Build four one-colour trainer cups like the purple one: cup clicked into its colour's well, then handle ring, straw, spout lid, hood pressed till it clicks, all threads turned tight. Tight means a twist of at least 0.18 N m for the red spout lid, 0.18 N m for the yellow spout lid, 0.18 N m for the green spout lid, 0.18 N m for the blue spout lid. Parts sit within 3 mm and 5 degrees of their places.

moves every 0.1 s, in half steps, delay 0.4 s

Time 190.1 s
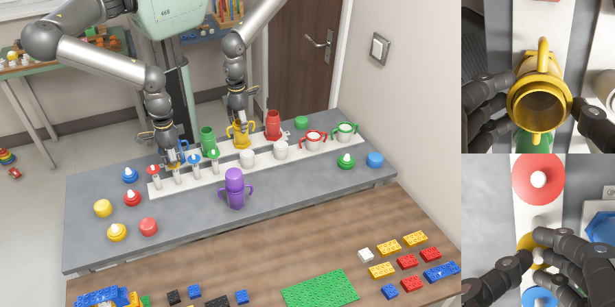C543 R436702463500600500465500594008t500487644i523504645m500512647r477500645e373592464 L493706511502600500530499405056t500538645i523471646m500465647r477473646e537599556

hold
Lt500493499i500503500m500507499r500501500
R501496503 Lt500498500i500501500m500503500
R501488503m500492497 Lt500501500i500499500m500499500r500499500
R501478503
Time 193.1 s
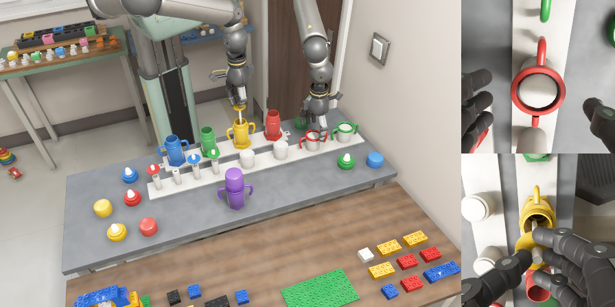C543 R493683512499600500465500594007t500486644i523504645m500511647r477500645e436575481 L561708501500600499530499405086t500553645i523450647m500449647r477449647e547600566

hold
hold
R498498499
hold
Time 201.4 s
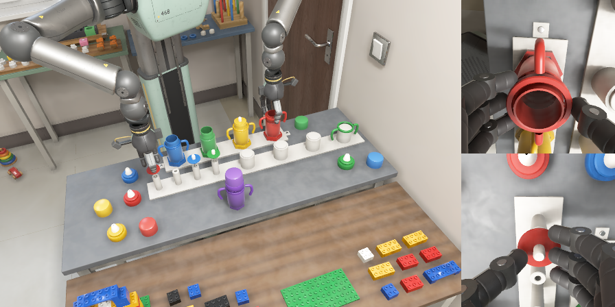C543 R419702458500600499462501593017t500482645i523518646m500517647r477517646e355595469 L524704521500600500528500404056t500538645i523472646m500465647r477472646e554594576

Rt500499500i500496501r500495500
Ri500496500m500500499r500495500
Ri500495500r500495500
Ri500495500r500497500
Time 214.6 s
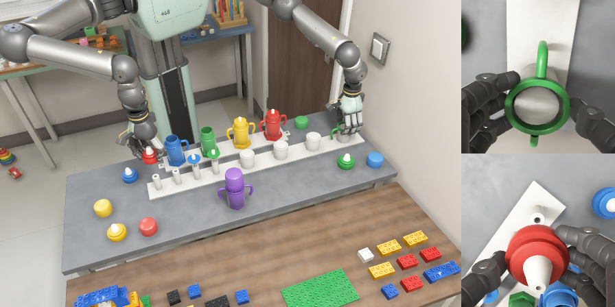C543 R423689462500600499411501546050t500465644i523524645m500533647r477524646e352595470 L591715510500600500471500596053t500536644i523475646m500465647r477472646e539619561

R617500570503432499500
R615498569501432498500
R615498569501434498500
R614498568500434500500
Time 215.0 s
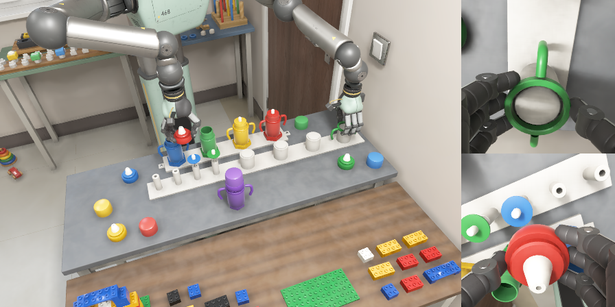C543 R449685477500600499400500495050t500465644i523524645m500533647r477524646e380584464 L591715510500600500471500596053t500536644i523475646m500465647r477472646e538619561

R615498569500434500500e628494548
R614498568501434498500e620492560
R614498568501434498500
R614498568501432498500
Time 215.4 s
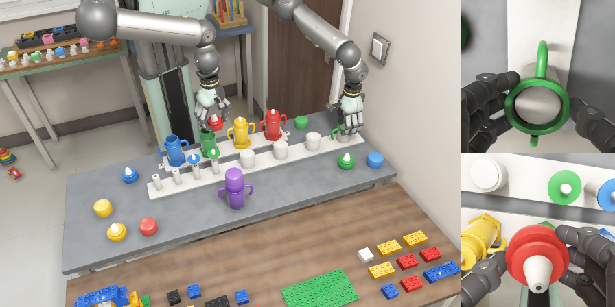C543 R475685492500600500416500445050t500465644i523524645m500533647r477524646e409583467 L591715510500600500471500596053t500536644i523475646m500465647r477472646e539619561

R609496563499434497500
R602498560499440497500e586512583
R581500549501452498500
R555508534501466498500
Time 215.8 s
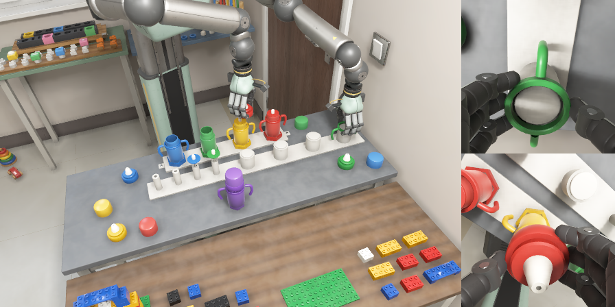C543 R501685507499600500454500411050t500465644i523524645m500533647r477524646e436581480 L591715510500600500471500596053t500536644i523475646m500465647r477472646e539619561

R527526518501482498500
R504542504501494498500
R498538499
R496526498
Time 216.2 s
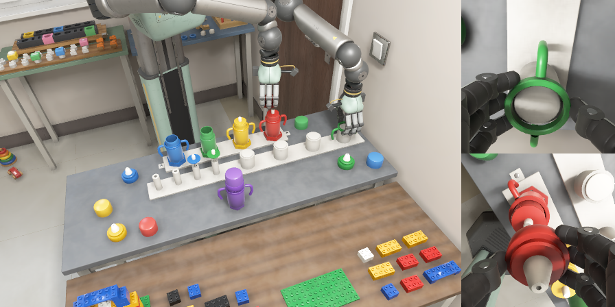C543 R522685520500600500494500400050t500465644i523524645m500533647r477524646e455583498 L591715511499600499471500596053t500536644i523475646m500465647r477472646e538619561

R497512501498500499500
hold
Lt500454479m500535489r500529489
hold
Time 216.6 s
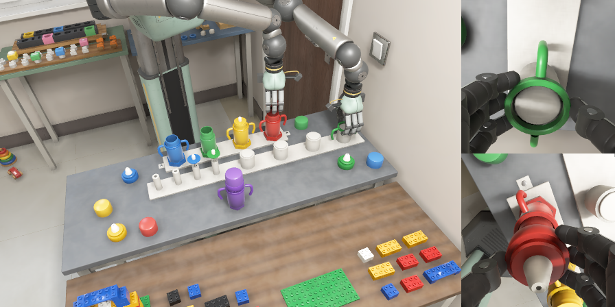C543 R525693521500600501499501400050t500465644i523524645m500533647r477524646e459588503 L591715510499600500471500596053t500536644i523475646m500465647r477472646e538619561

hold
hold
R496498500
R491498500
hold
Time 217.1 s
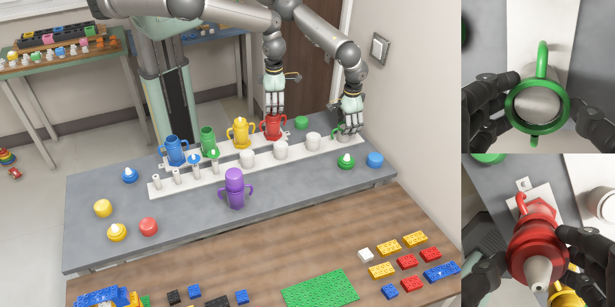C543 R525694521500600500499500400050t500465644i523524645m500533647r477524646e460589503 L591715510499600500471500596053t500536644i523475646m500465647r477472646e538619561

Rt500546479i500476492m500464487
hold
hold
R499504502497500501500
R502512505496500504500
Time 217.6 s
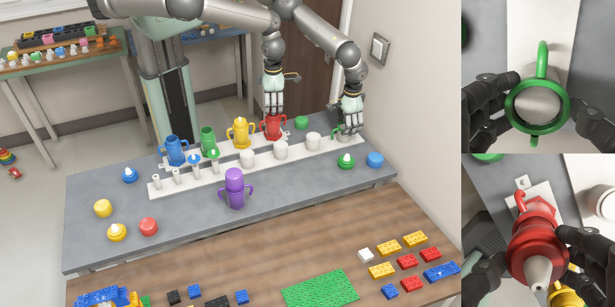C543 R524694521500600500499500400050t500465644i523524645m500533647r477524646e459589502 L591715510499600500471500596053t500536644i523475646m500465647r477472646e538619561

R500518504
R498520504
R496518500
R496510498498504499500
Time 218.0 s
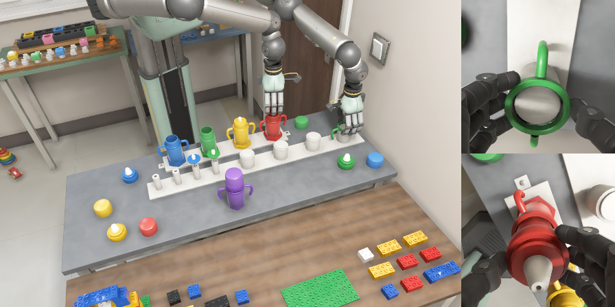C543 R524695521500600499499499400050t500465644i523524646m500533647r477524646e460589503 L591715510499600500471500596053t500536644i523475646m500465647r477472646e538619561

R497504501498526499500
R497502501500552500500
R497502501500578500500
R497504501500600500500
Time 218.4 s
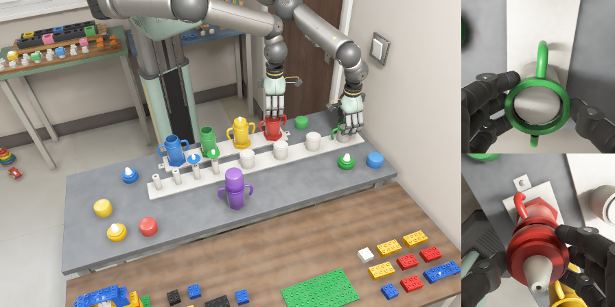C543 R525699521498600498499498400050t500465644i523524646m500533647r477524646e462592506 L591715510499600500471500596053t500536644i523475646m500465647r477472646e538619561

R497504501500608500500
R497504501502610501500
R498504504502612501500e495524497
R498504504500610500500e496508498
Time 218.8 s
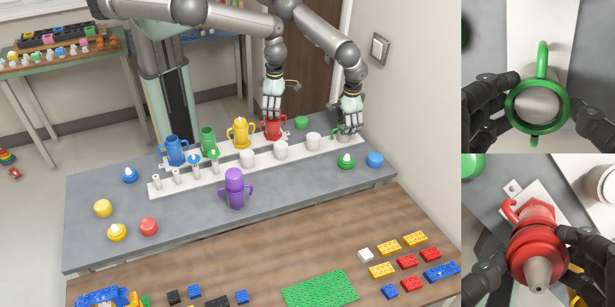C543 R524700521498600498464497407050t500465644i523523646m500533647r477524646e461595505 L591715510499600499471500596053t500536644i523475646m500465647r477472646e538619561

R498504504500610500500e497506496
R498504504501610498500e496506491
R500504504501608498500e493512492
R500504504503608499500e493514492
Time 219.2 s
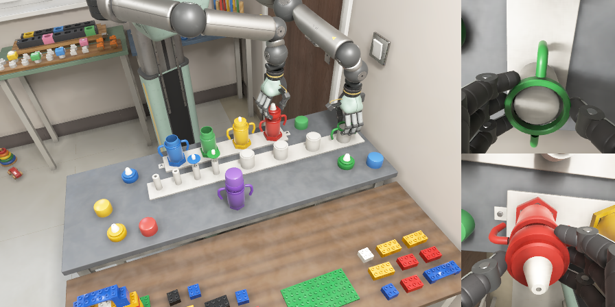C543 R524700521497600501407498463050t500465644i523523646m500533647r477524646e460601503 L591715510500600500471500596053t500536644i523475646m500465647r477472646e538619561

R500504504503610499500e493510492
R501504503501612498500
R501504503501608498500e495510493
R501504503501610498500e496504496
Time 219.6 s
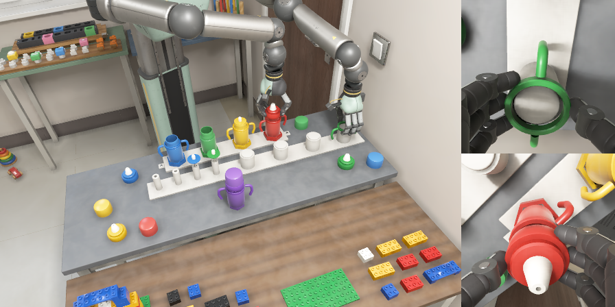C543 R524700521499600503410498544050t500465644i523523646m500533647r477524646e459602501 L591715510499600500471500596053t500536644i523475646m500465647r477472646e538619561

R503504504500610500500e499508502
R503504504501612498500e500508500
R502504501501610498500e500504500
R502504501501608498500e507502504
